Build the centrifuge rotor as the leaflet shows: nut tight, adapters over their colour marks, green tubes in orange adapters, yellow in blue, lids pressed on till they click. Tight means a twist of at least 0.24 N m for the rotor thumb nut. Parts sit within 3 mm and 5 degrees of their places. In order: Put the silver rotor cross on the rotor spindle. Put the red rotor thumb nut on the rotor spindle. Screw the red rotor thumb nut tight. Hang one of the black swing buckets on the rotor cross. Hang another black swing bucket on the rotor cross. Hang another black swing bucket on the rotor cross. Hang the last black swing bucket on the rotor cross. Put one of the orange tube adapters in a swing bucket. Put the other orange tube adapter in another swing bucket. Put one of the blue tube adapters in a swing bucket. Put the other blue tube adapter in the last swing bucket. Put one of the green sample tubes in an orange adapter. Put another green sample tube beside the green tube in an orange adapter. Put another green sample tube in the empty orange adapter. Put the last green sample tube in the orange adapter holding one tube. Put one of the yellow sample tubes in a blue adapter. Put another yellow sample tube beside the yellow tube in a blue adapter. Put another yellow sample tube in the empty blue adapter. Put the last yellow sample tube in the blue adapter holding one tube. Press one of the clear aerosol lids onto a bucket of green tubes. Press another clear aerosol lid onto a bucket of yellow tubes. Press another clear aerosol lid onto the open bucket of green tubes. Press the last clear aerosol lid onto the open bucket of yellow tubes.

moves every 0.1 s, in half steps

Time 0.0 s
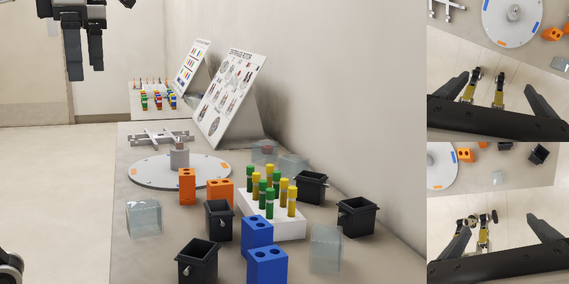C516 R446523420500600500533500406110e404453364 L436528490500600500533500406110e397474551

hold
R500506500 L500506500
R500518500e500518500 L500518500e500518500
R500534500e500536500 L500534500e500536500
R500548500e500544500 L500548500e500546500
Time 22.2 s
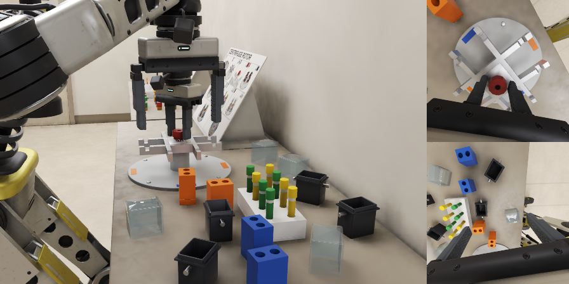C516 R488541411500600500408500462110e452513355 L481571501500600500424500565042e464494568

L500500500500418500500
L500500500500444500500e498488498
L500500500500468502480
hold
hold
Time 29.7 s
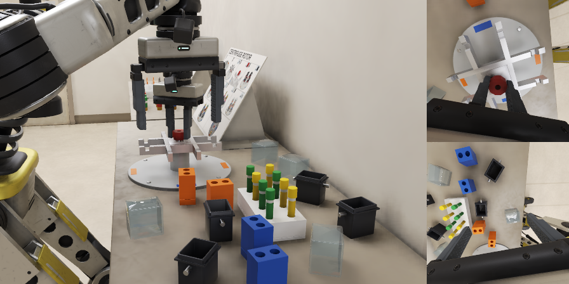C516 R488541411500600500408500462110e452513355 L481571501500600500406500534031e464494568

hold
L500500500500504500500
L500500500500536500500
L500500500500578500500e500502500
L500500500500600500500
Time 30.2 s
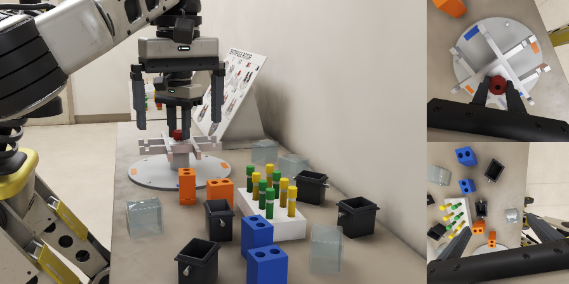C516 R488541411500600500408500462110e452513355 L481571501500600500425500567031e464495568

L500500500500604500500
L500500500500604500500
L500500500500604500500
L500500500500606500500e500504502
L500500500500606500500
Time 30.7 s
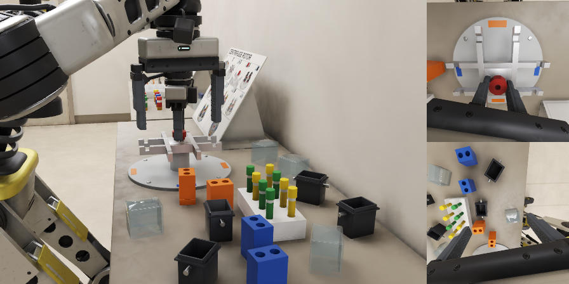C516 R488541411500600500408500462110e452513355 L481572501500600500514500599031e464497568

L500500500500604500500
L500500500500604500500
L500500500500606500500
L500500500500606500500e500502502
L500500500500606500500
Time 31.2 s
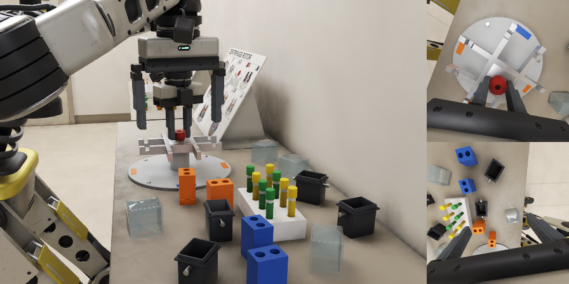C516 R488541411500600500408500462110e452513355 L481572501500600500590500543031e464499569

L500500500500604500500
L500500500500604500500
L500500500500606500500
L500500500500606500500e500502502
L500500500500604500500
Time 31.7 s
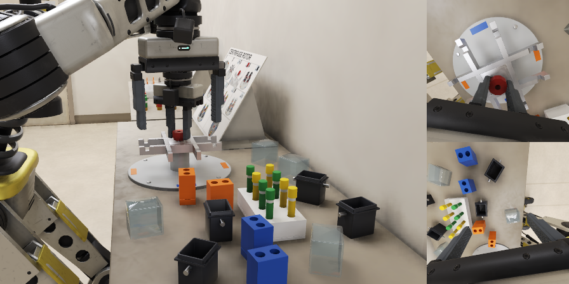C516 R488541411500600500408500462110e452513355 L481572501500600500586500449031e464501569

L500500500500604500500
L500500500500606500500
L500500500500606500500
L500500500500604500500e500500500
L500500500500604500500
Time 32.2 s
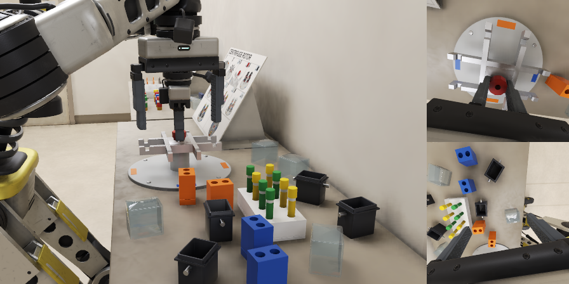C516 R488541411500600500408500462110e452513355 L481572501500600500505500400031e464502570

L500500500500606500500
L500500500500606500500
L500500500500606500500
L500500500500606500500e500498498
L500500500500602500500
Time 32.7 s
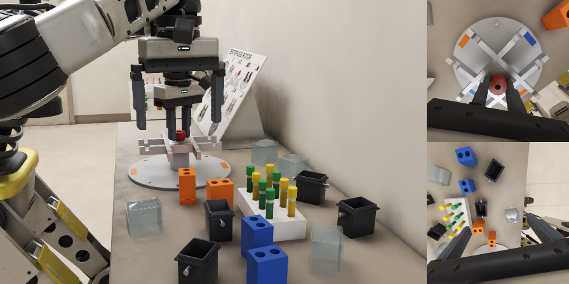C516 R488541411500600500408500462110e452513355 L481572501500600500419500441031e464503570

L500500500500570500500
L500500500500528500500
hold
hold
L500500500500500500514
L500500500500500500511
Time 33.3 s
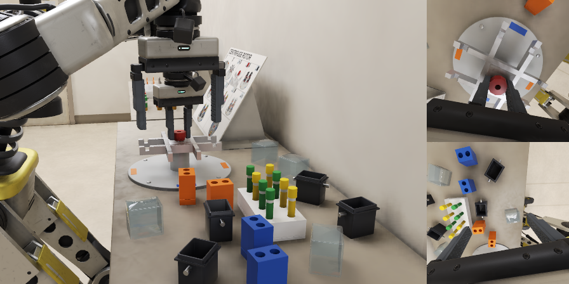C516 R488541411500600500408500462110e452513355 L481572501500600500408500460032e464504570

hold
hold
L500500500500484500500
L500500500500444500500
L500500500500412500500
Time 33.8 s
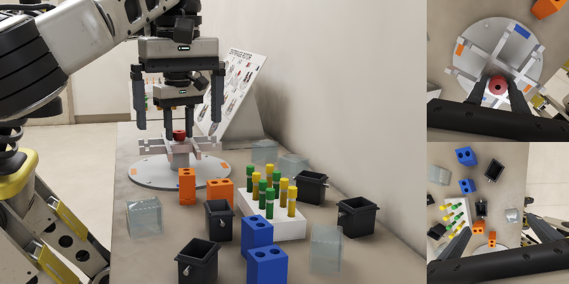C516 R488541411500600500408500462110e452513355 L481572501500600500417500444042e464504570

L500500500500400500500
L500500500500398500500e500492498
L500500500500398500500
L500498500500398500500
L500500500500398500500
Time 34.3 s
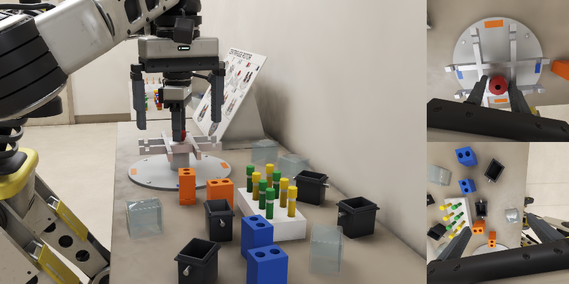C516 R488541411500600500408500462110e452513355 L481572501500600500498500400042e464503570

L500500500500398500500e500492496
L500500500500398500500
L500500500500396500500
L500500500500396500500
L500500500500398500500
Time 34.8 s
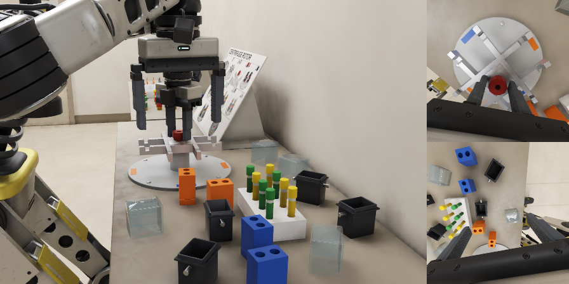C516 R488541411500600500408500462110e452513355 L481572501500600500575500434042e464501569

L500500500500398500500e498488502
L500500500500398500500
L500500500500398500500
L500500500500398500500
L500500500500398500500
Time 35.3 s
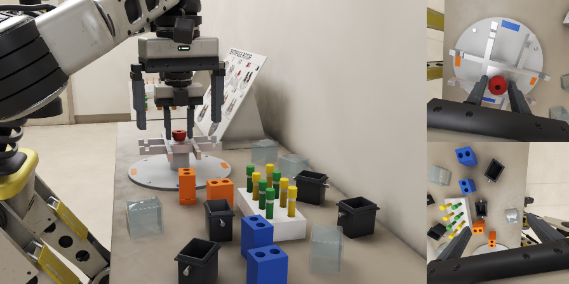C516 R488541411500600500408500462110e452513355 L481572501500600500595500533042e464500569

L500500500500398500500
L500500500500398500500e500492496
L500500500500398500500
L500500500500398500500
L500500500500398500500
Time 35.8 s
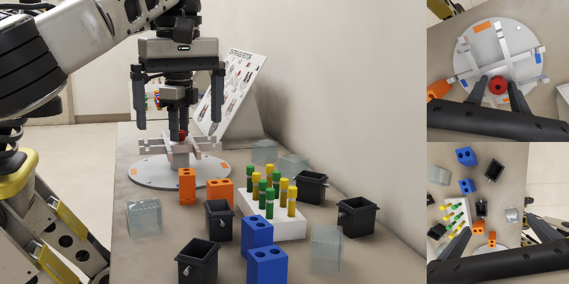C516 R488541411500600500408500462110e452513355 L481572501500600500537500593042e464498569

L500500500500398500500e498486496
L500500500500398500500
L500498500502398500500
L500500500502398500500
L500500500500398500500
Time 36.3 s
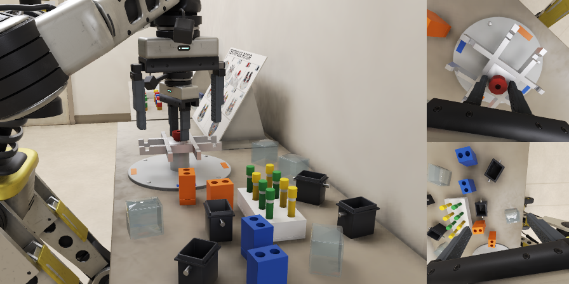C516 R488541411500600500408500462110e452513355 L481572501500600500437500578042e464496568

L500500500500408500500
L500500500500436500500
L500500500500464500480
L500500500
L500500500500496500500
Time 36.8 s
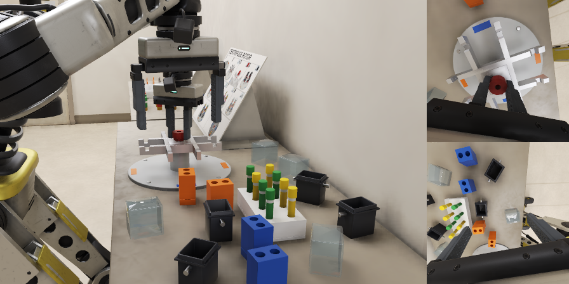C516 R488541411500600500408500462110e452513355 L481572501500600500407500537031e464495568

hold
L500500500500516500500
L500500500500556500500
L500500500500590500500e500500502
L500500500500604500500
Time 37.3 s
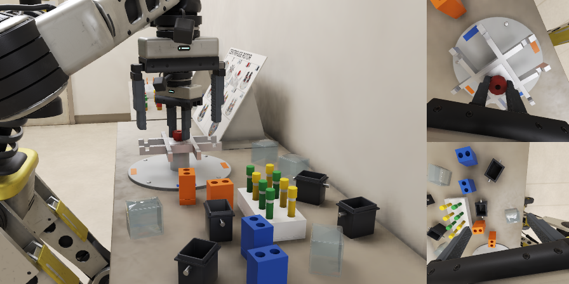C516 R488541411500600500408500462110e452513355 L481572501500600500426500568031e464496568

L500500500500604500500
L500500500500604500500
L500500500500604500500
L500500500500604500500
L500500500500604500500
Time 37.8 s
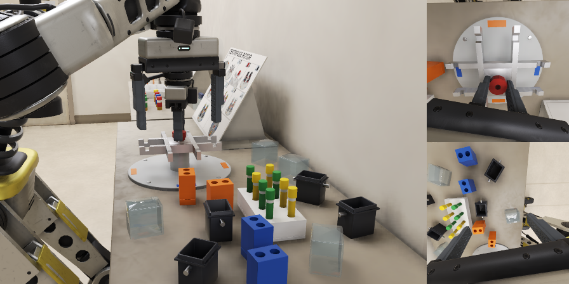C516 R488541411500600500408500462110e452513355 L481572501500600500515500599031e464498569

L500500500500604500500e500502502
L500500500500604500500
L500500500500606500500
L500500500500606500500
L500500500500604500500
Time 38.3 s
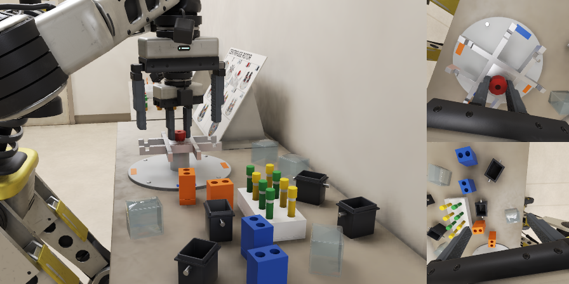C516 R488541411500600500408500462110e452513355 L481572501500600500591500542031e464500569

L500500500500604500500e500502502
L500500500500604500500
L500500500500604500500
L500500500500604500500
L500500500500604500500e500502500
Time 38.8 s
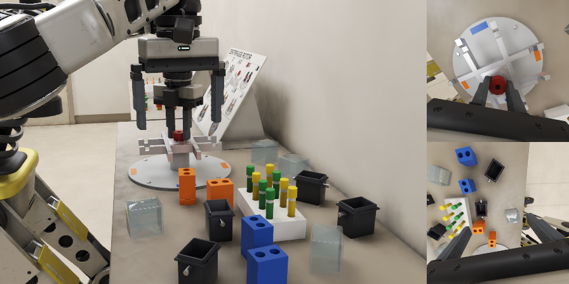C516 R488541411500600500408500462110e452513355 L481572501500600500586500449031e464502570

L500500500500604500500
L500500500500604500500
L500500500500604500500
L500500500500606500500
L500500500500606500500e500500500
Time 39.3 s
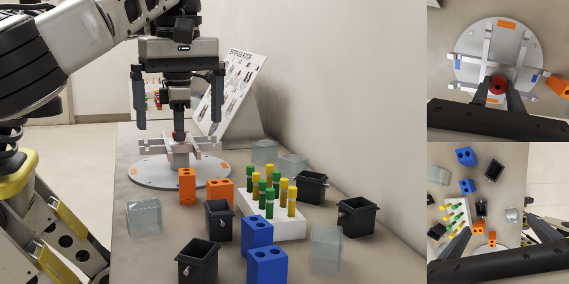C516 R488541411500600500408500462110e452513355 L481572501500600500505500400031e464503570

L500500500500604500500
L500500500500604500500
L500500500500604500500
L500500500500604500500
L500500500500588500500e500496498
